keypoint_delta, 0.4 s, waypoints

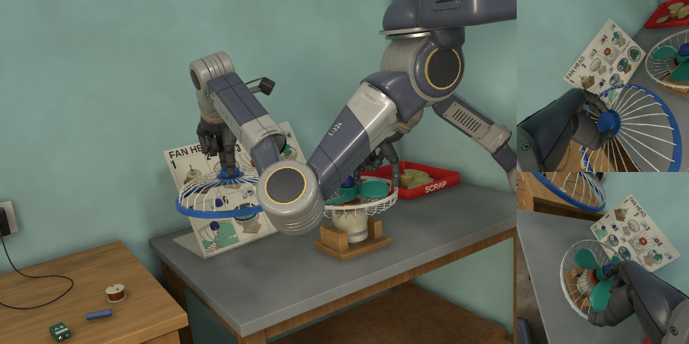R 234 370 1198, 0 100 0, -91 0 42, 47, tips 15 4 124, 16 88 125, 7 43 74, -10 40 66, -21 39 59. L -94 271 1090, 0 100 0, 15 0 -99, 33, tips 16 -22 124, 24 -71 126, 6 -71 125, -10 -43 56, -22 -42 51. Base. Camera 541, -3 25 97, 99 12 0

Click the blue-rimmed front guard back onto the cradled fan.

R489499503t500500500i500500500m500500499r500500500l500500500 L500499499498501515502501486t503462485i497521494m500519492r500500500l500500500 B500500500
